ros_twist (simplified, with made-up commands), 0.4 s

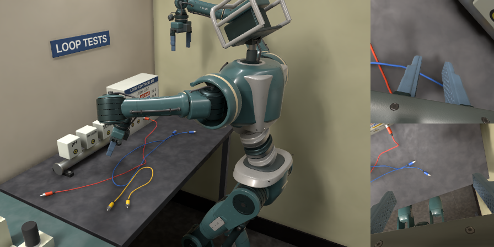R 514 -215 1222, 0 0 -100, 0 -100 0, 110. L 477 310 874, 31 27 -91, 67 -75 0, 30. Base. Camera -452 1035 1524, 54 -73 -42, -80 -60 2

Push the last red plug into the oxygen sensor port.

right_twist: {linear: {x: 0.000, y: 0.000, z: 0.000}, angular: {x: 0.00, y: 0.00, z: 0.00}}
right_gripper: {position: 0.110}
left_twist: {linear: {x: -0.033, y: 0.233, z: -0.009}, angular: {x: 0.01, y: -0.01, z: 0.34}}
left_gripper: {position: 0.030}
cmd_vel: {linear: {x: 0.000, y: 0.000}, angular: {z: 0.000}}
